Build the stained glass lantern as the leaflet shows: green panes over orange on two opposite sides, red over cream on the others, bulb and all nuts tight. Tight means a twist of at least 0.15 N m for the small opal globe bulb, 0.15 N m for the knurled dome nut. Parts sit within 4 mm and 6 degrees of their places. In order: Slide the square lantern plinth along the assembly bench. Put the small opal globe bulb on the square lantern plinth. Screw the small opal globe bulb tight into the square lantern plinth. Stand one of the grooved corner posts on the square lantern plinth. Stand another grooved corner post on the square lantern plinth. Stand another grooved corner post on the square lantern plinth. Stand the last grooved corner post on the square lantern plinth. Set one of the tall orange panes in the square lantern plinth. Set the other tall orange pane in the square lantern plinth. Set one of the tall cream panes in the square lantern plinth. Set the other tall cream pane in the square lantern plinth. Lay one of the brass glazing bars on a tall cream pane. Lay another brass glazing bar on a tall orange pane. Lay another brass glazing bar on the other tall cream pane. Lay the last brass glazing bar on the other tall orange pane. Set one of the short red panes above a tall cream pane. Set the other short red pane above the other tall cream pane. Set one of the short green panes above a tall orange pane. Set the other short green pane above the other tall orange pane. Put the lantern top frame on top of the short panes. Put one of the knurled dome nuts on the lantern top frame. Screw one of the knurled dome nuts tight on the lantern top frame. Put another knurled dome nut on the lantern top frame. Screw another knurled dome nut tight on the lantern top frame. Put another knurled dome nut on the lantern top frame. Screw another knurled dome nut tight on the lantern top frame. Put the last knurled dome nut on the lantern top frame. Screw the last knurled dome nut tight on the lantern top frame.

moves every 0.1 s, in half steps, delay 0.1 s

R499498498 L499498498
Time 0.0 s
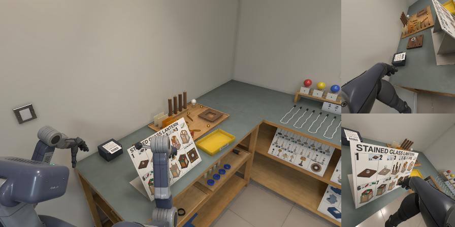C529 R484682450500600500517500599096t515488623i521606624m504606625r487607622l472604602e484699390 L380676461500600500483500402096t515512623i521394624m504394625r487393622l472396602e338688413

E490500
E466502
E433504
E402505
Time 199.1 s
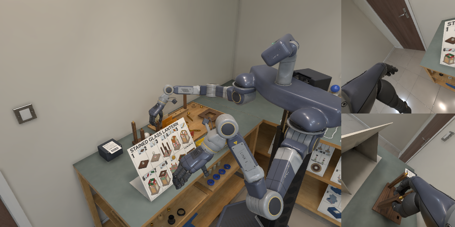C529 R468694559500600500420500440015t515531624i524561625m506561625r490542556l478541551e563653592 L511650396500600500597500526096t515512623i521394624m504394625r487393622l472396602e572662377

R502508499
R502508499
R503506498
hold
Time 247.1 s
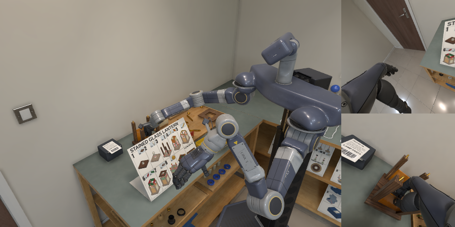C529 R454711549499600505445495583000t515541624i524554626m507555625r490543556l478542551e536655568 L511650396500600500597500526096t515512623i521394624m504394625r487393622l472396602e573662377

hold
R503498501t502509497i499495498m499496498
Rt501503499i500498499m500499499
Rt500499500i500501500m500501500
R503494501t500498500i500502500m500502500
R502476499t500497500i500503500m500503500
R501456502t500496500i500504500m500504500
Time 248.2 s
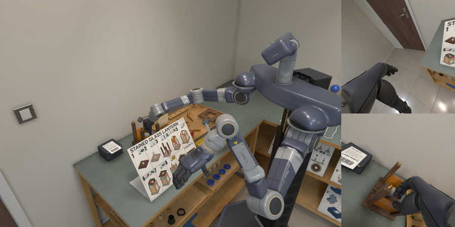C529 R454701550499600505445495583010t515535624i524560626m506560625r490542558l478541552e535650570 L511650396500600500597500526096t515512623i521394624m504394625r487393622l472396602e573662377

R525456578497492499500r500500503l500500502e540482550
R532470602497490499500r500500502e559492561
R535488617497490499500r500500502e570502559
R537502620497490499500l501500502e575508552
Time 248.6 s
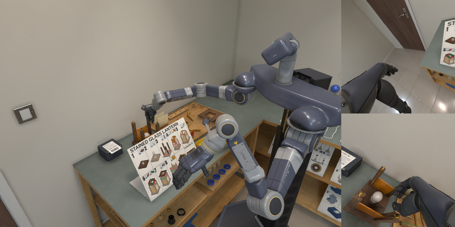C529 R459689566500600504440497580016t515532624i524562626m507563625r490541564l478540557e544645582 L511650396500600500597500526096t515512623i521394624m504394625r487393622l472396602e572662377

R537512620497490499500r500500502e574510544
R537520620497490499500r500500501e568510535
R538528617498490501500l500499501e563514527
R535536610498490501500e553522517
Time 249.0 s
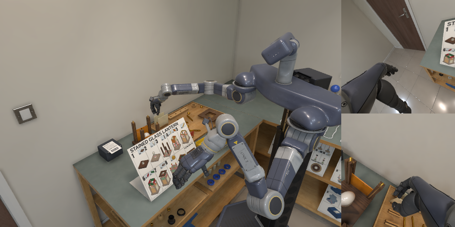C529 R466691593500600501434499575016t515532624i524562626m506563625r490540566l479540559e561647592 L511650396500600500597500526096t515512623i521394624m504394625r487393622l472396602e573662377

R529540592498492501500e537522508
R523540572498494501500e524518503
R516538540e512516499
R509530516
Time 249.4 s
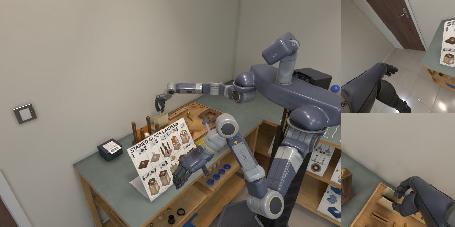C529 R471699613500600500430500571016t515532624i524562626m506563625r490540566l478539559e570651595 L511650396500600500597500526096t515512623i521394624m504394625r487393622l472396602e572662377

R504516502
hold
hold
hold
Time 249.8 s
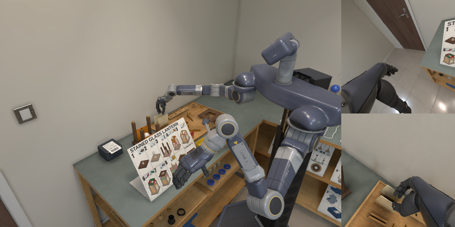C529 R472705616500600500429500571016t515532624i524562626m506563625r490540566l478539559e571653594 L511650396500600500597500526096t515512623i521394624m504394625r487393622l472396602e573662377

hold
R502498499
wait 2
R503512498500498500500
R503526498
R503538498
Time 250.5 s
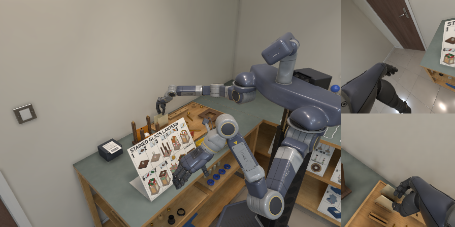C529 R472707616500600500429500570016t515532624i524562626m506563625r490540566l478539559e571654594 L511650396500600500597500526096t515512623i521394624m504394625r487393622l472396602e572662377

R501540497t500504500i500495500m500496500
R502532499t500505500i500494500m500495500
R503522498i500494500m500495500
R504510499t500505500i500494500m500495500
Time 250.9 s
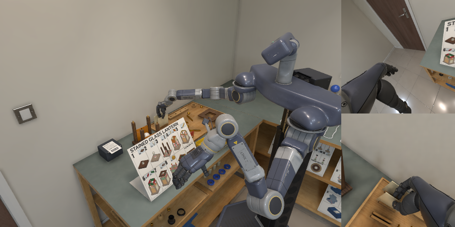C529 R472715616500600500429500570008t515535624i524557626m507559625r490540566l478539559e571658593 L511650396500600500597500526096t515512623i521394624m504394625r487393622l472396602e572662377

Rt500504500i500494500m500495500
Rt500504500m500495500
Rt500501500m500499500
Rt501506498i499496498m500499499r500500499
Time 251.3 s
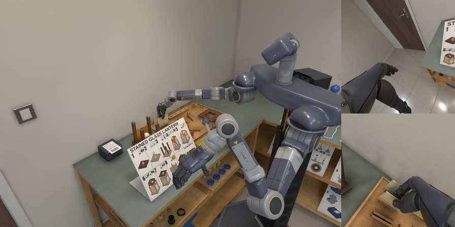C529 R472716616500600500429500570001t515538625i524553626m507554626r490540566l478539559e571659592 L511650396500600500597500526096t515512623i521394624m504394625r487393622l472396602e573662377

R502498499502500499500t501511496i498494497m499497498r500500497l501500497
Rt501513495i498494497m499496497
Rt501511496r500500497
Rt501511496i498492497m500495498r500500497l501501497
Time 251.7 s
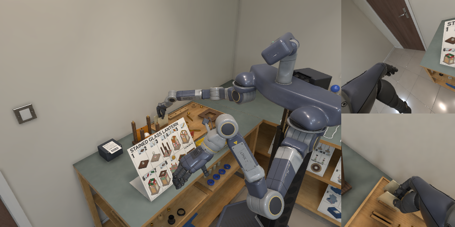C529 R472716616501600500429500570000t515539624i524553626m506553625r490540563l479539557e570659592 L511650396500600500597500526096t515512623i521394624m504394625r487393622l472396602e572662377

hold
Rr500500497
Rr500500497l500500498
R501496497
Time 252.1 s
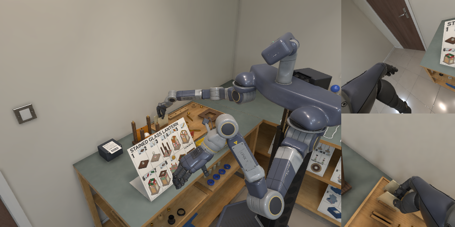C529 R472716616501600500429500570000t515539624i524552626m506553625r490540560l479540554e570659592 L511650396500600500597500526096t515512623i521394624m504394625r487393622l472396602e573662377

Rr500501497l500500498
hold
hold
R503476498r499501499l500501499e499486506
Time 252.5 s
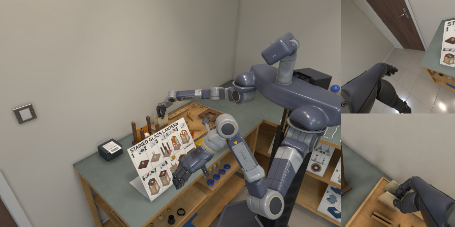C529 R472716616501600500429500570000t515539624i524552626m506553625r491541557l479540552e570659592 L511650396500600500597500526096t515512623i521394624m504394625r487393622l472396602e573662377

R502454496e502474510
R500434490500492500500
R497420478498482501500r500502499l500501500
R493408459498464501500
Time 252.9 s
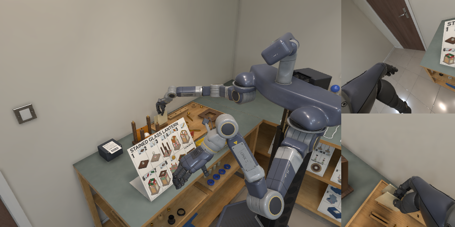C529 R472705615500600500426500567000t515539624i524552626m506553625r490542556l478541551e571655594 L511650396500600500597500526096t515512623i521394624m504394625r487393622l472396602e572662377

R488404438499448503500e506464513
R484408424498438504500e501466509
R483414419498432504500e491472504
R482422418498430504500e480478499
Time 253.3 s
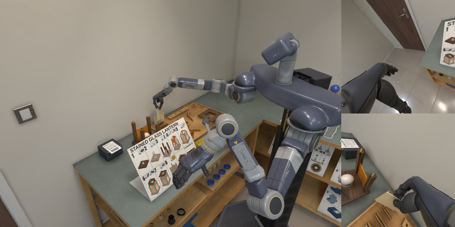C529 R469687603499600499408499539000t515539624i524552626m506553625r490543556l478542551e573647597 L511650396500600500597500526096t515512623i521394624m504394625r487393622l472396602e572662377

R482430418498430504500e469482494
R481438416499430506500e462484490
R482444418499432506500
R484454424501436504500
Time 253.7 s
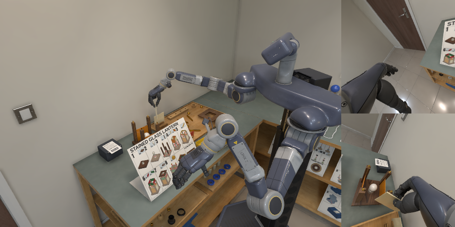C529 R465672585496600497401496486000t515539624i524552626m506553625r490543556l478542551e567643596 L511650396500600500597500526096t515512623i521394624m504394625r487393622l472396602e572662377

R485466430501442504500
R491488448501456504500i499494498
R496504469499474503500
R500508486500488500500
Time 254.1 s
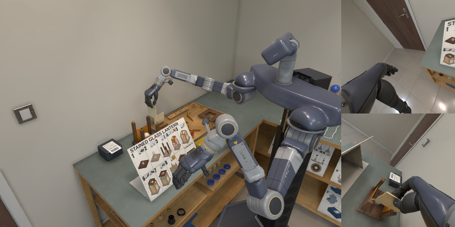C529 R461666570494600496417493444000t515539624i524552626m506553625r490543556l478542551e558642592 L511650396500600500597500526096t515512623i521394624m504394625r487393622l472396602e572662377

hold
hold
hold
hold
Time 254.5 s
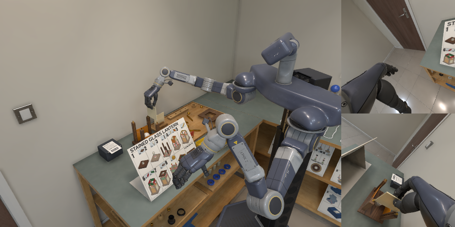C529 R461667569495600496419493442000t515539624i524552626m506553625r490543556l478542551e556642591 L511650396500600500597500526096t515512623i521394624m504394625r487393622l472396602e572662377

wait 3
R503498498502504503500
R503500498505508504500
R504506499505508504500
R503510498504506502500
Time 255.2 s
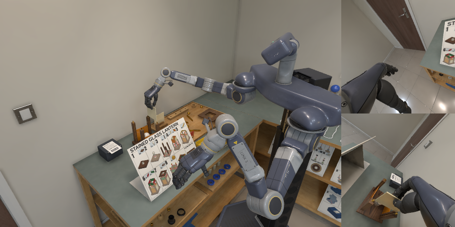C529 R461667569493600497418493444000t515539624i524552626m506553625r490543556l478542551e557643591 L511650396500600500597500526096t515512623i521394624m504394625r487393622l472396602e572662377

R502514499e506504501
R502514499e503502501
R502514499
R503512498
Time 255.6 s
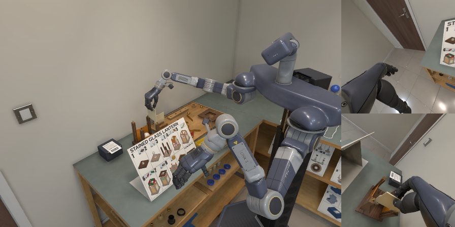C529 R461670569492600499416493446000t515539624i524552626m506553625r490543556l478542551e559644592 L511650396500600500597500526096t515512623i521394624m504394625r487393622l472396602e572662377

R503506498
hold
hold
R503514498
